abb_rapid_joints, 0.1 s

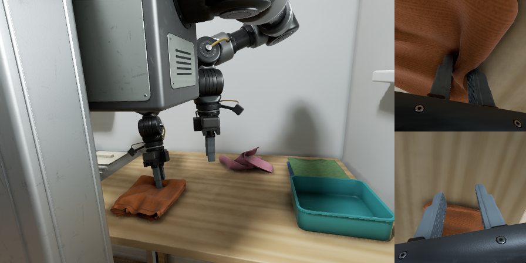R joints 92 14 -117 138 -71 -18 100, 319 -149 162, 0 0 -100, -94 -34 0, 39. L joints 72 13 -115 96 -53 -6 82, 372 49 21, -22 -21 -95, 97 1 -23, 19. Torso joints 844. Base. Camera -300 -298 388, 93 28 -24, 28 -96 -5
T_ROB_R: MoveAbsJ [91.9,14.5,-116.9,138.1,-70.5,-18.2,100.2], vmax, fine, tool0;
T_ROB_R: g_MoveTo 39.0;
T_ROB_L: MoveAbsJ [71.9,12.7,-114.9,95.9,-52.7,-5.6,81.6], vmax, fine, tool0;
T_ROB_L: g_MoveTo 19.3;
Set_torso [844.2];
Set_base [0.0,0.0,0.0];

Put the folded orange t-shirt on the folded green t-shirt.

T_ROB_R: MoveAbsJ [91.9,14.5,-116.9,138.1,-70.5,-18.2,100.1], vmax, fine, tool0;
T_ROB_L: MoveAbsJ [71.9,12.4,-114.8,95.3,-52.9,-4.6,81.6], vmax, fine, tool0;
T_ROB_L: g_MoveTo 15.3;
